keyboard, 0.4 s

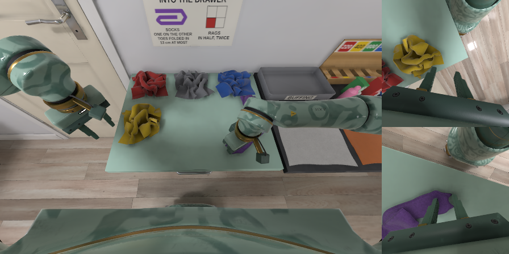R 158 491 193, 0 100 0, -86 0 -51, 33. L -258 369 205, 1 100 0, -64 1 -77, 43. Base. Head 0 60. Camera 1271, 0 87 50, 100 0 0

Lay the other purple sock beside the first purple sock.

R> f6 x3
